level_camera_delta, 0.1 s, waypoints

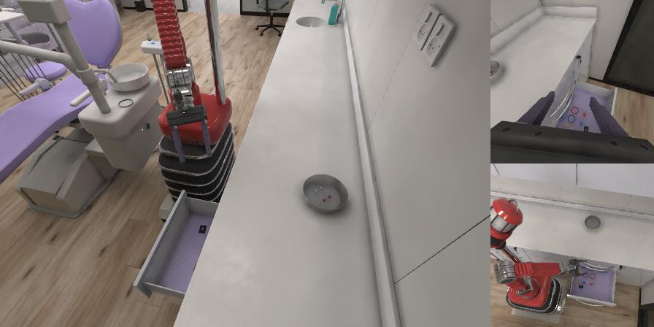R -185 587 589, 18 73 -66, -98 19 -6, 88. Camera 1163, -1 73 69, 100 2 0

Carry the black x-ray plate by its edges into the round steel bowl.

R463543479502512500500
